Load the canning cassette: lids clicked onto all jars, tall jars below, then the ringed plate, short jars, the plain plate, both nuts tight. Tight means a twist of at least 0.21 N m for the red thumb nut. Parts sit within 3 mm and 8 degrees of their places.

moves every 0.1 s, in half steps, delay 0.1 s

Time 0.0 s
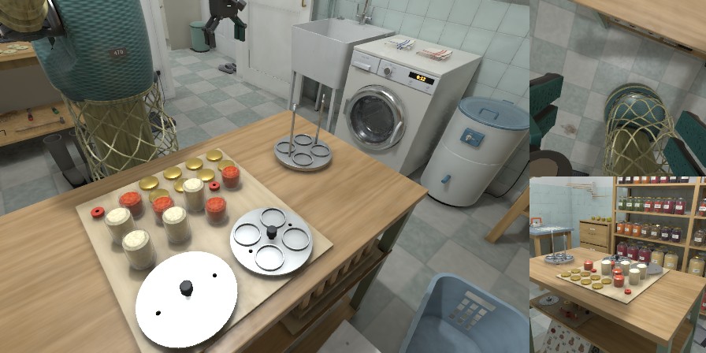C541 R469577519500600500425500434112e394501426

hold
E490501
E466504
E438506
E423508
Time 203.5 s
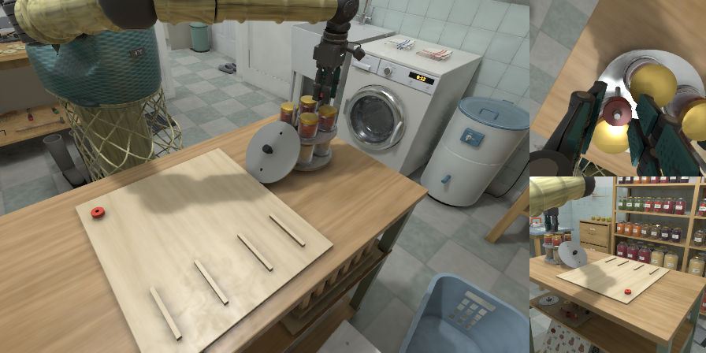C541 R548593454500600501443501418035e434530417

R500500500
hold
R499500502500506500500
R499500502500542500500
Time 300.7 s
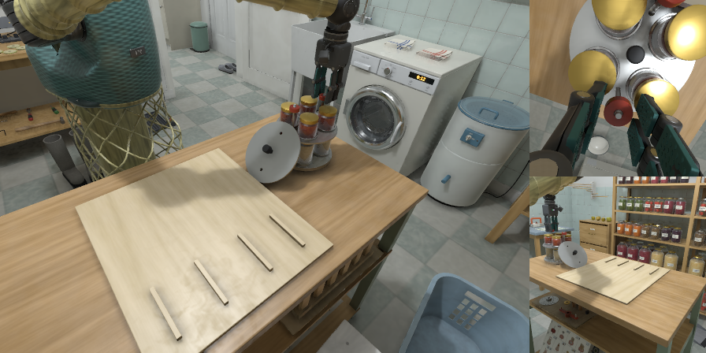C541 R549593454499600500446500584036e434514425

R499500502500598500500
R500498500498596499500
R500498500498598499500
R500500500500602500500
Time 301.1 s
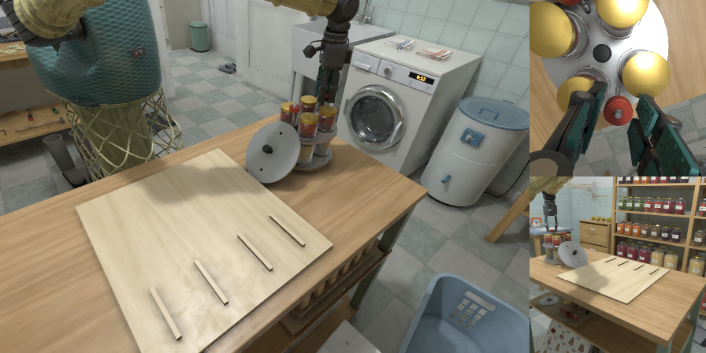C541 R549593454500600500518500598036e434509429

R500500500500604500500
R500498500500606500500
R499500502500606500500
R500498500500606500500
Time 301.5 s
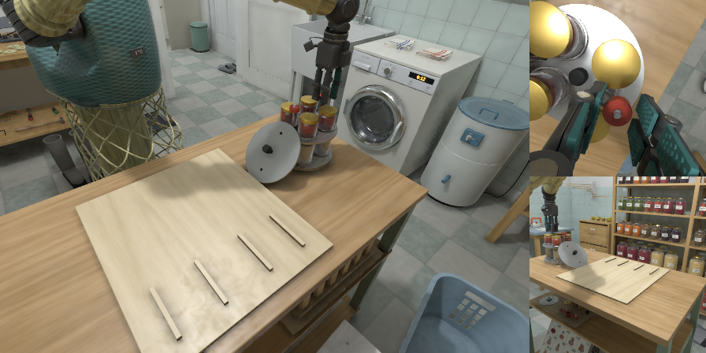C541 R549593454500600500583500556036e434504433

R500500500500604500500
R500500500500604500500
R500498500500606500500
R499498502500604500500
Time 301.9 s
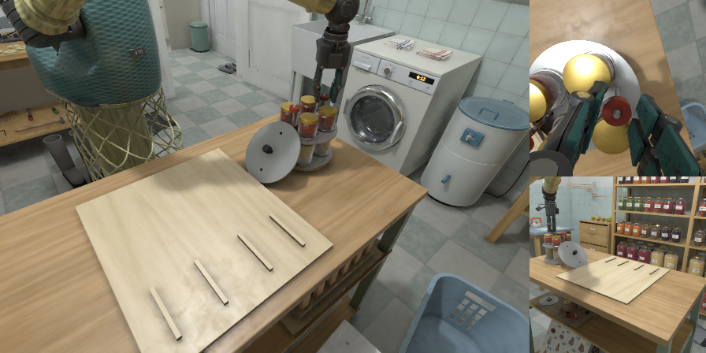C541 R549593454500600501598500480036e435499439

R499498502497588500500e500488516
R500500500499566502500e501506496
R500502497500538500500
hold
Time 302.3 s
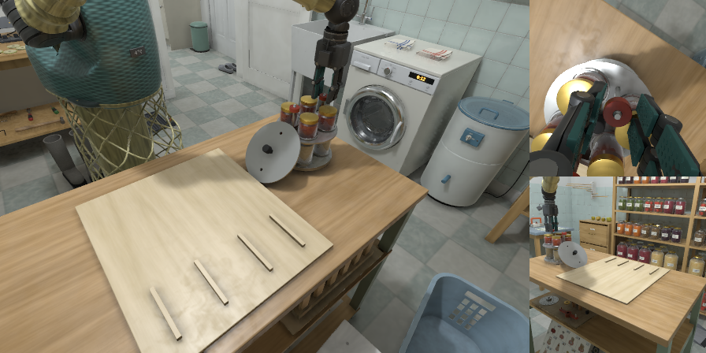C541 R549593454500600500576500435036e435498441

hold
R500498503500498500483
hold
R500500500
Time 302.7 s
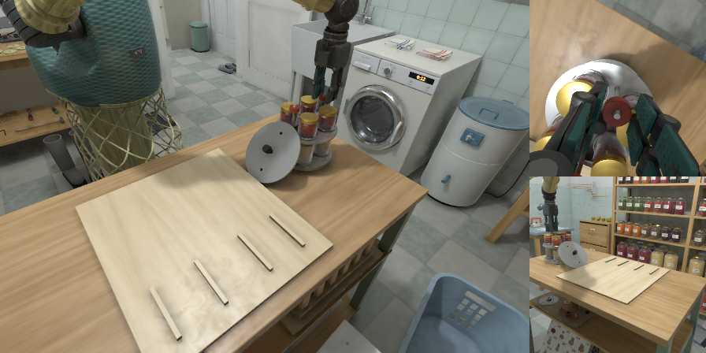C541 R548593455500600500576500435026e435498441

hold
R501500498500496500500
R500500500500460500500
R500500500500418500500
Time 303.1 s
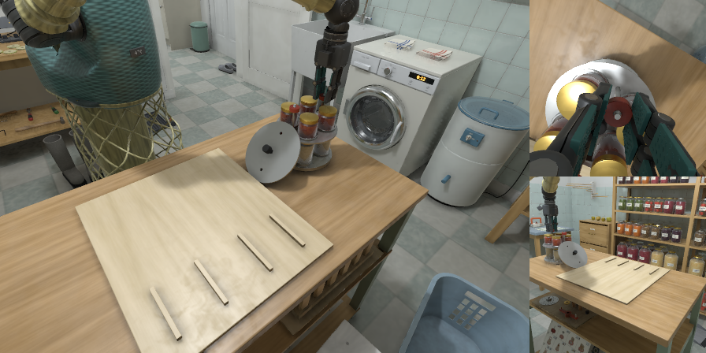C541 R548593455500600500583500445025e435499439

R500500500500398500500
R500500500500394500500
R501498498500394500500
R501498498501394498500
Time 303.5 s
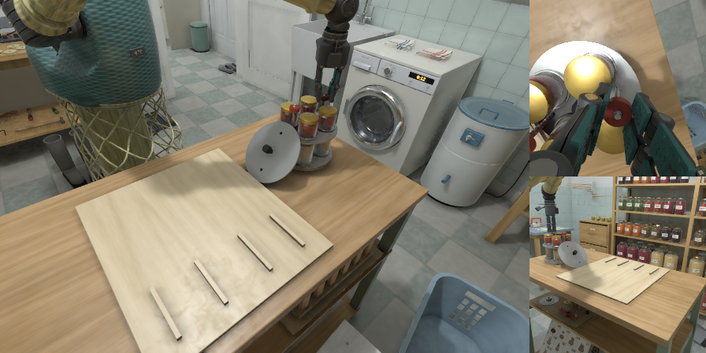C541 R548593454500600499598500519025e434505432

R501498498500394500500
R501498498500394500500e501524480
R502498501500396500500
R502498501500396500500
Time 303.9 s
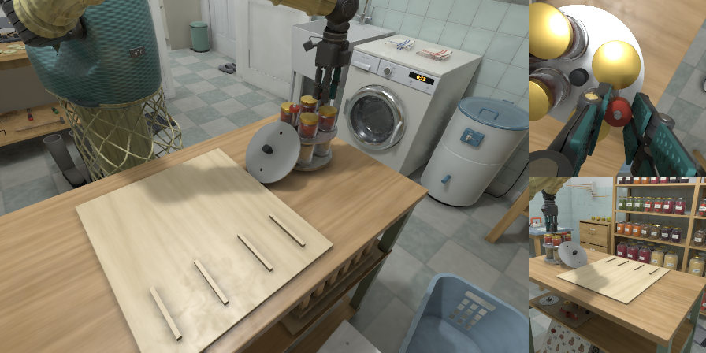C541 R548593454500600499555501584025e434510428

R503498500502394501500
R501498498502394501500
R503498500500394500500
R502498501501394498500
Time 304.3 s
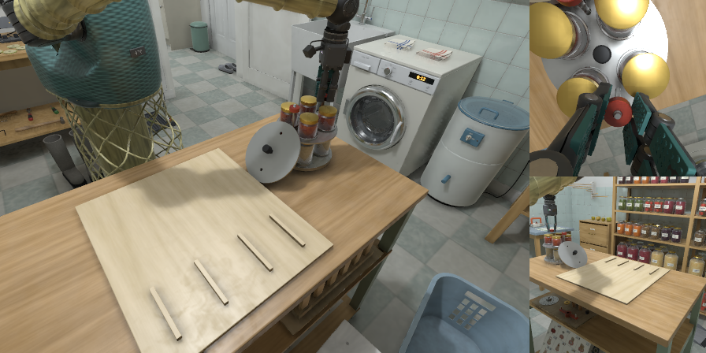C541 R548593454499600499478500598025e434516424

R502498501501394498500e497516487
R502498501500394500500
R502498501500394500500
R502498501500394500500
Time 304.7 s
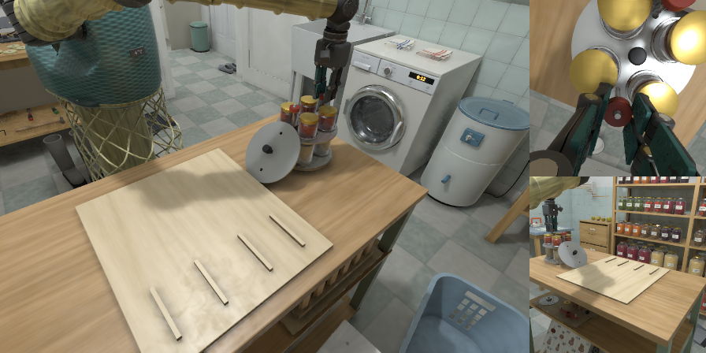C541 R548593454500600499415500552025e434521421

R502498501500394500500
R502496501500394500500
R502496501500394500500
R502496501500396500500
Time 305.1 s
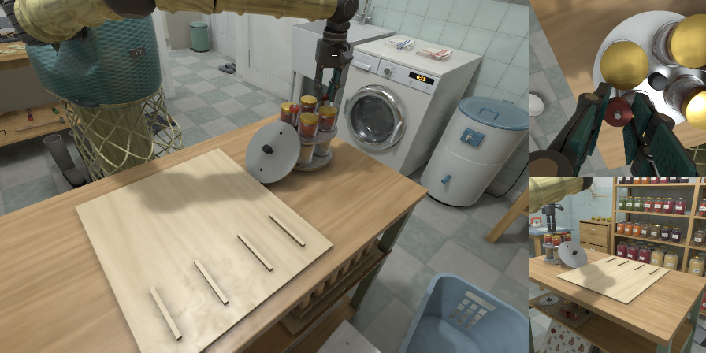C541 R548593454500600499403500475025e434525419

R502496501500396500500
R502496501500398500500
R502496501500400500500
R502496501500400500500
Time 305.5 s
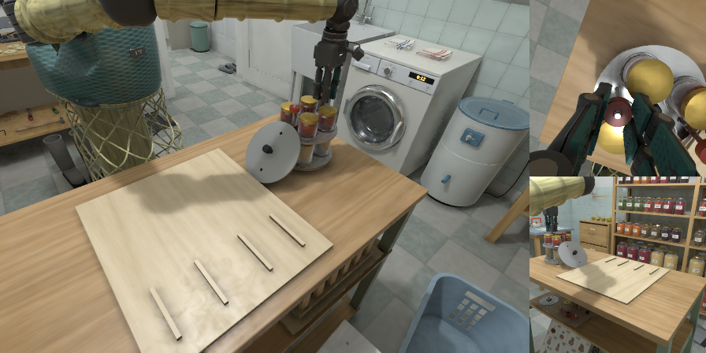C541 R548593454500600500447500415025e434529417

R502496501500412500500
R502496501500430500500
R502496501500456500500
hold
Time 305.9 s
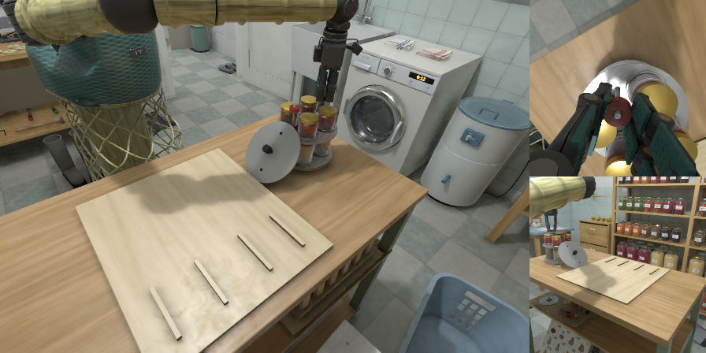C541 R548593454500600500497500400025e434532416

hold
R500500500500500500500
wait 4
R500500500500500500510
hold
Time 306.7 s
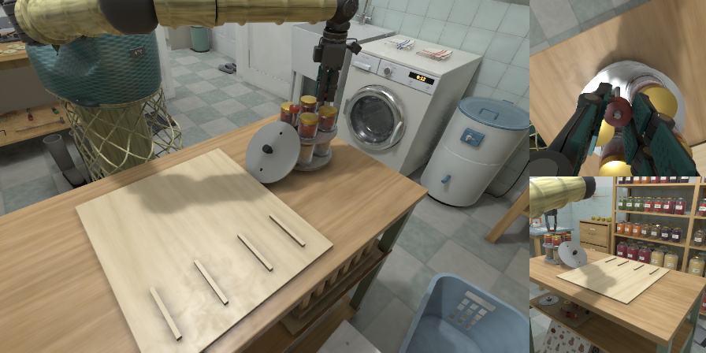C541 R548593454500600500499500400026e434532416

hold
hold
R500498503500524500500
R502496501500566500500
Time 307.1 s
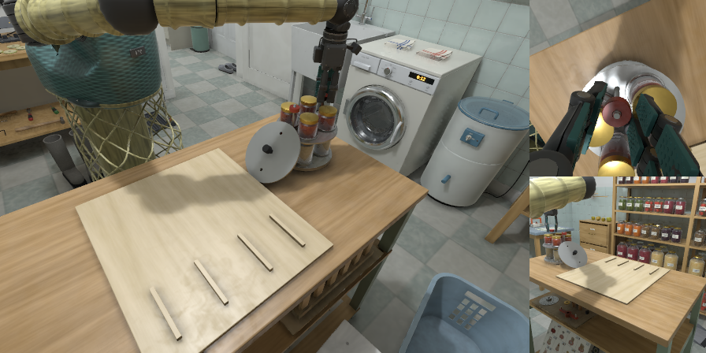C541 R548593454500600500497500400035e434532416

R502496501500594500500
R500498500500602500500
R500500500500602500500
R500498500500602500500
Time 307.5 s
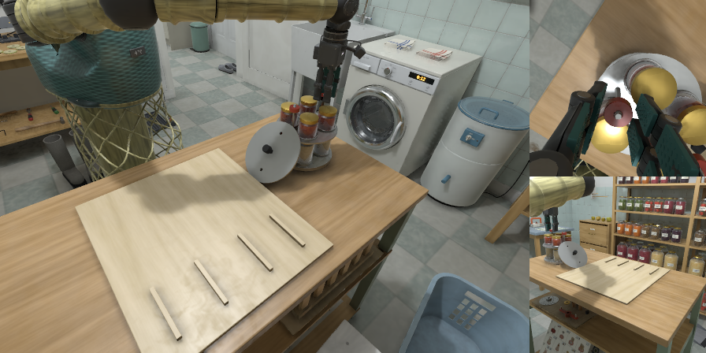C541 R549593454500600500434500425035e434528418

R499500502500602500500
R499500502500602500500
R500500500500604500500
R500498500500606500500
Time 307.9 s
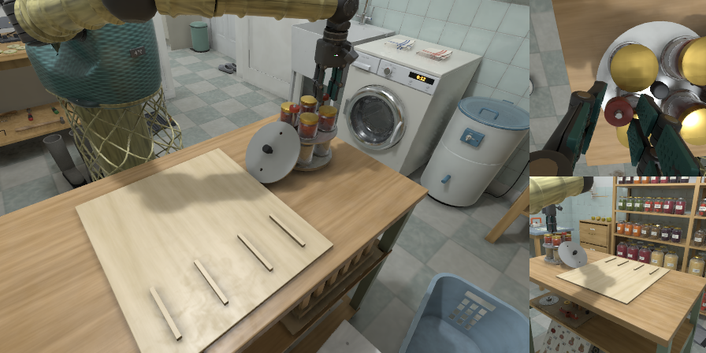C541 R549593454500600500400500492035e434525419

R500498500500606500500
R499500502501606498500
R500500500501606498500
R500498500500604500500
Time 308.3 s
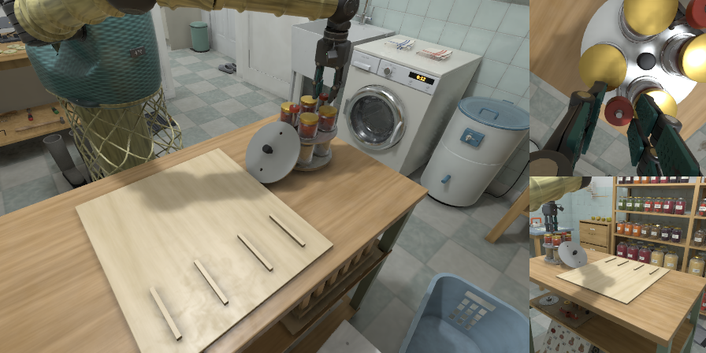C541 R549593454500600500425500566035e434521421

R500498500500604500500
R499500502500606500500e498472514
R499500502500606500500
R500498500500606500500
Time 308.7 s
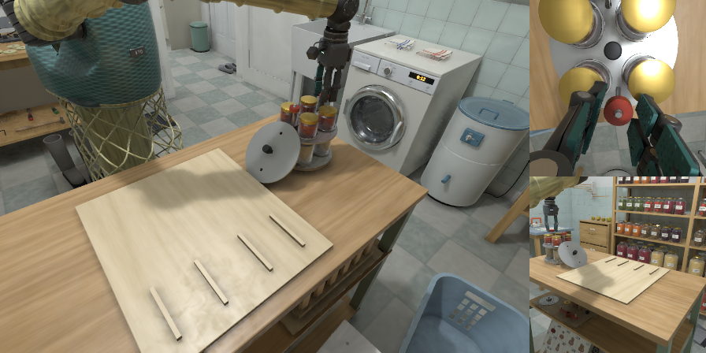C541 R549593454500600500495500600035e434516424

R500498500500606500500
R500500500500606500500
R499500502500606500500
R500498500500604500500
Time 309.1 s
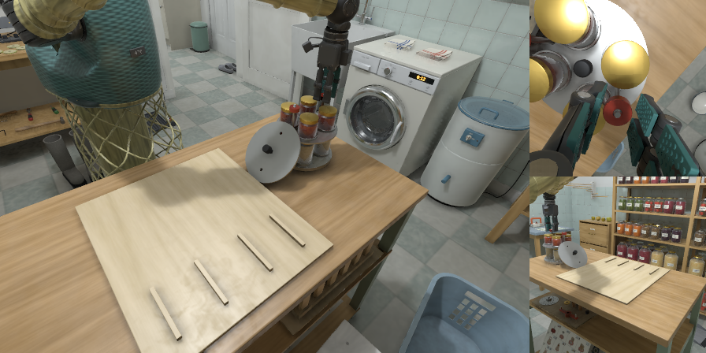C541 R549593454500600500568500573035e434511428

R500500500500604500500
R500500500500606500500e501470527
R500498500500606500500
R499498502500606500500
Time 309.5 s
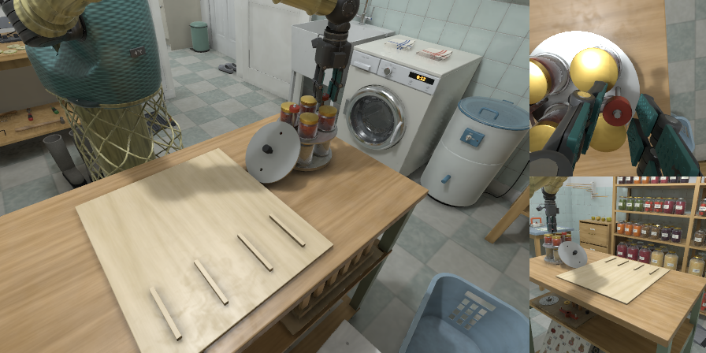C541 R549593454500600500600500502035e434505433

R500498500500598500500
R500500500500580500500
R500500500500556500500
R499500502499526502500
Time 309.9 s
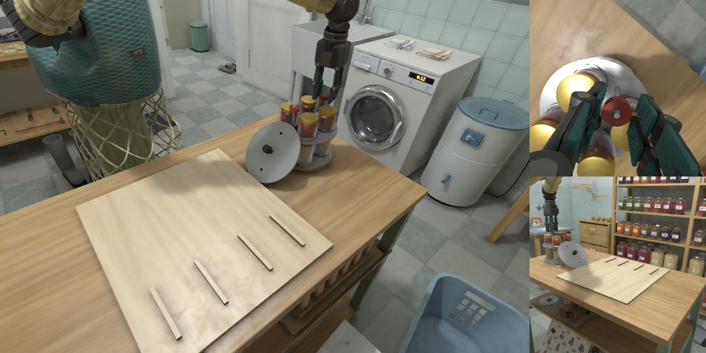C541 R549593454500600500580500440035e434501437

hold
R500500500
R500500500500500500484
hold
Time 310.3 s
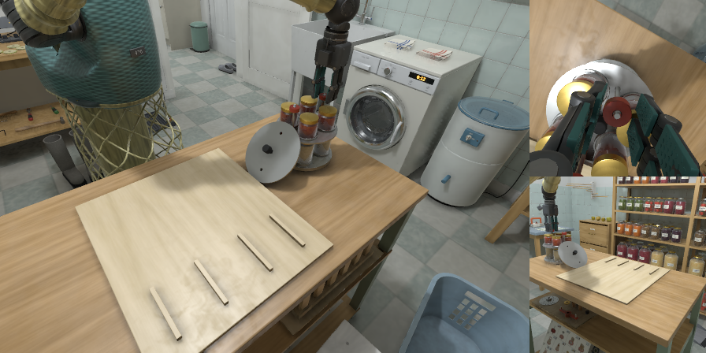C541 R549593454499600500576500435035e435501438

hold
hold
R500500500500482500500
R500500500500442500500
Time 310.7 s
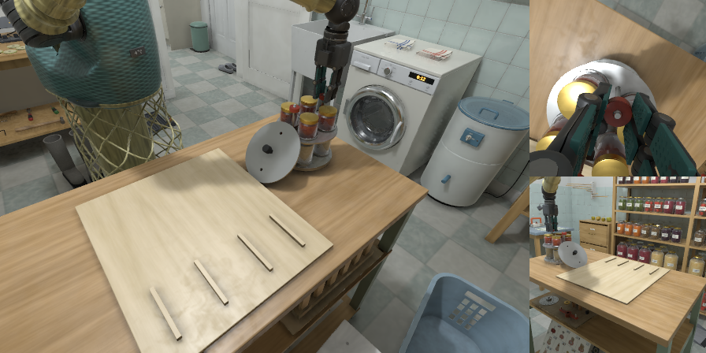C541 R548593454499600500577500436026e434501437

R500500500501408498500
R500498500501396498500
R500498500500394500500e498522477
R500498500500394500500
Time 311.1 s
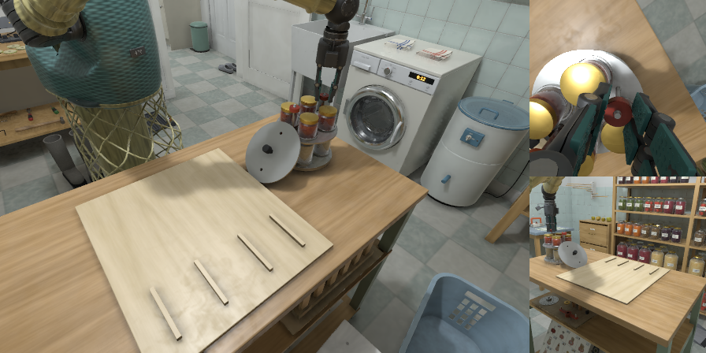C541 R548593454500600500600500497026e434506432

R502498501501394498500
R500498500501394498500
R500498500500396500500
R502498501500396500500
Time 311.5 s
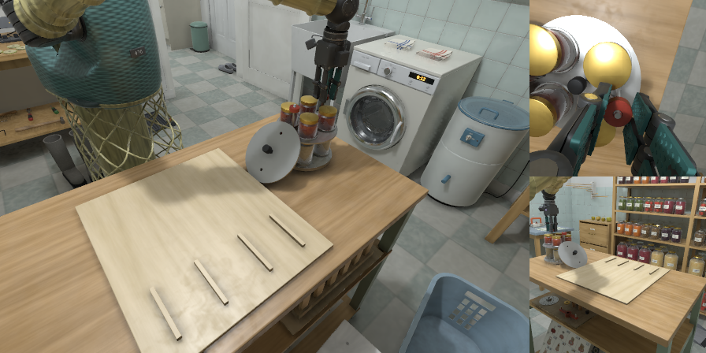C541 R548593454500600500571500570026e434512427

R502498501500394500500
R502498501500394500500
R502498501500394500500e500520487
R502498501500394500500
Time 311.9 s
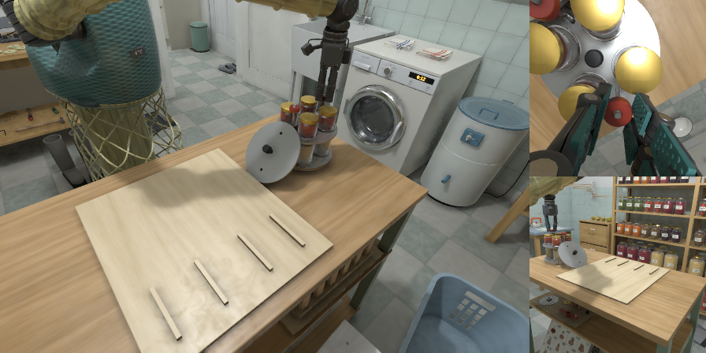C541 R548593454500600499500501600026e434517423

R503498500502394501500
R503498500502394501500
R502498501500394500500
R502498501501394498500
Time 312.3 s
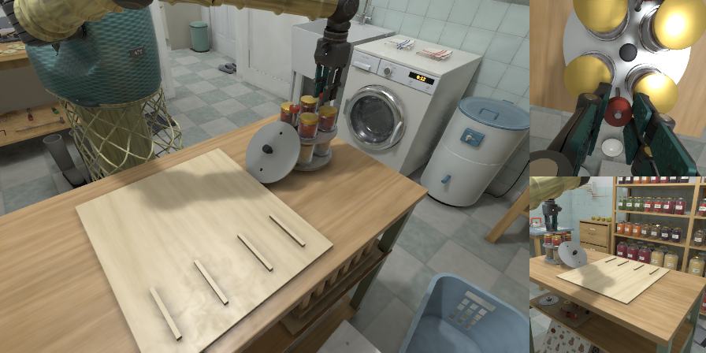C541 R548593454499600500428500570026e434522421

R502496501501394498500
R502496501500394500500
R502496501500396500500
R502496501500396500500
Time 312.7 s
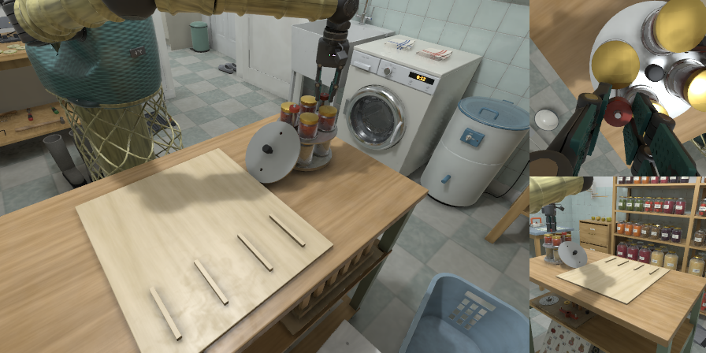C541 R548593454500600500400500497026e434526418

R502496501500394500500
R502496501500396500500
R502496501500398500500
R502496501500400500500
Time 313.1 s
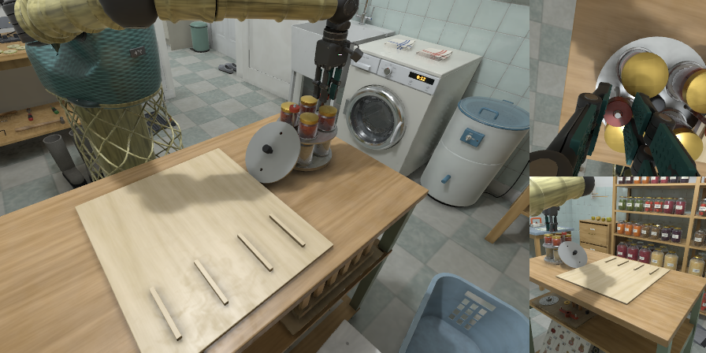C541 R548593454500600500431500427026e434530417

R502496501500404500500
R502496501500420500500
R502496501500440500500
R502496501500466500500
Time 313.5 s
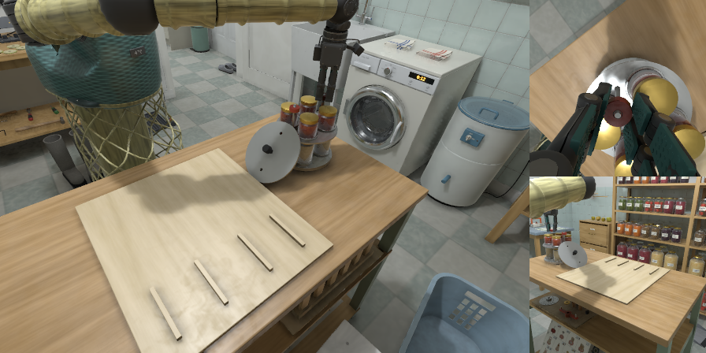C541 R548593454500600500489500401026e434533416

hold
hold
R500500500500500500500
hold
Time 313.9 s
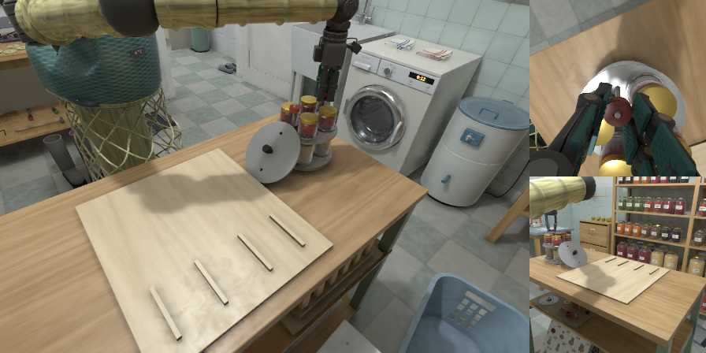C541 R548593454500600500499500400026e434533416

hold
hold
hold
R500500500500500500500
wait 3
R500500500500500500510
hold
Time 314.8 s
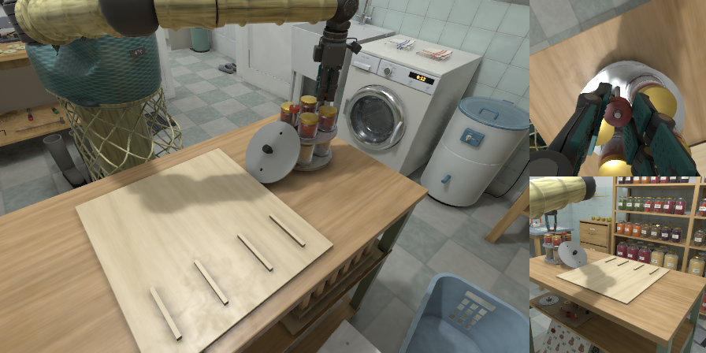C541 R548593454500600500500500400031e434533416

hold
hold
R499498502500512500500e500490503
R502498501500548500500e499472510
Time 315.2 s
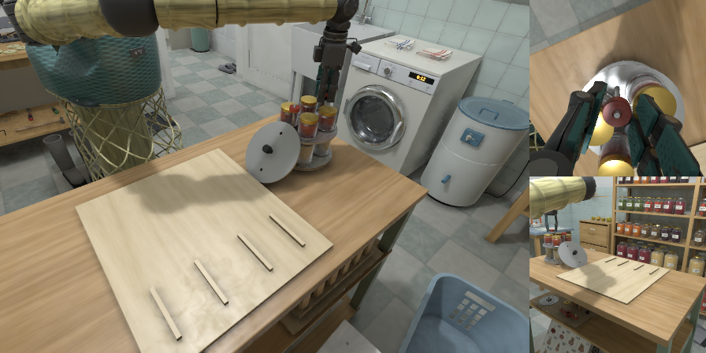C541 R548593454500600500496500400036e434532416

R502496501500580500500e500464513
R502496501500596500500
R500498500500602500500
R500500500500606500500
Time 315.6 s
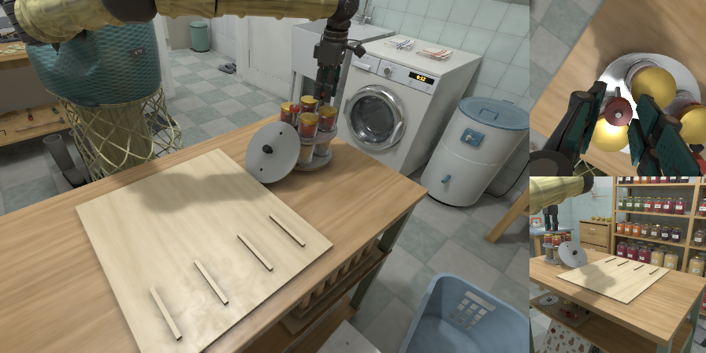C541 R549592454500600500434500425036e434526419

R500500500500606500500
R499498502500606500500
R499500502500606500500e499478510
R500500500500604500500
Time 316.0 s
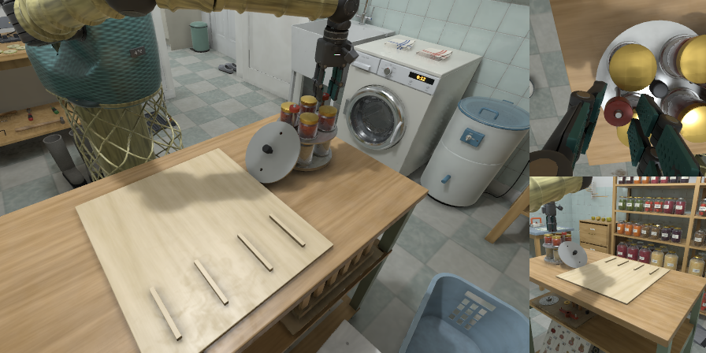C541 R549593454500600500400500495036e434522421

R500498500500604500500
R499500502500606500500
R500500500501606498500
R500498500500606500500e498474514
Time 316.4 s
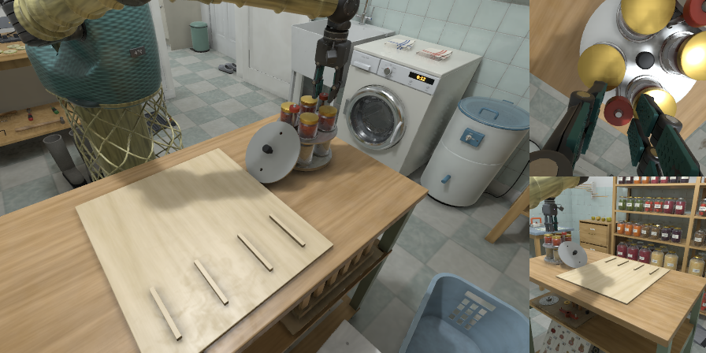C541 R549593454500600500426500568036e434518423

R500498500500606500500
R499500502500606500500
R499500502500604500500
R500500500500600500500
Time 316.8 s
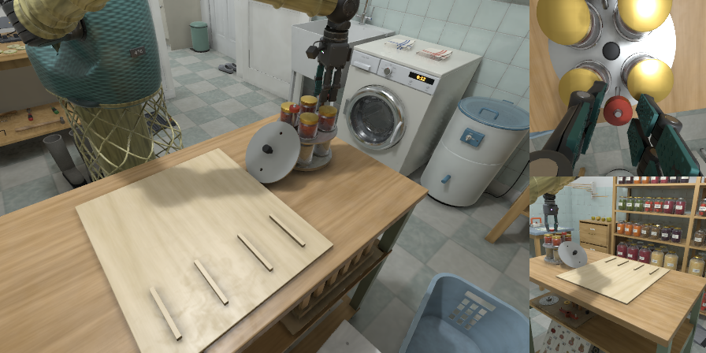C541 R548593454500600500497500600036e434512426

R500498500500594500500
R500498500500596500500
R500500500500602500500
R500498500500604500500
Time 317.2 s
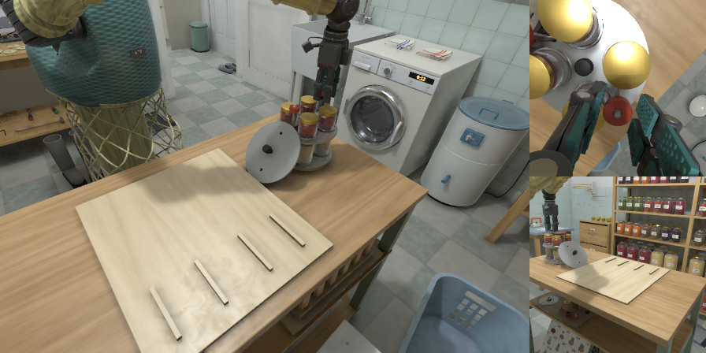C541 R549593454500600500565500576036e434508430

R499498502500604500500
R499500502499606502500
R500500500499606502500
R500500500500606500500
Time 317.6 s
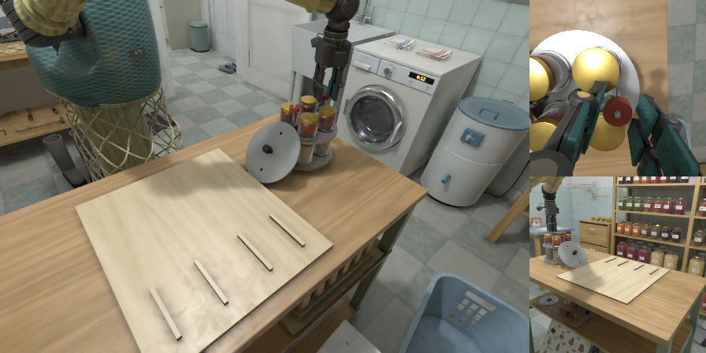C541 R549593454500600500600500506036e434503435

R498498499498606499500
R498498499498592499500
R500500500500572500500
R503500500500546500500
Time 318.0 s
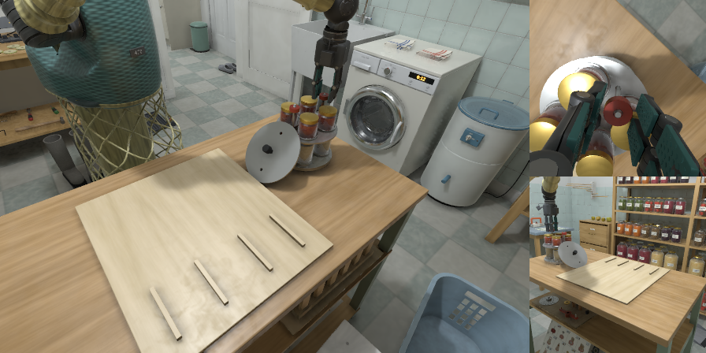C541 R548592454500600500581500441036e434498440

R500500500500520500500
hold
R500498500500500500484
hold
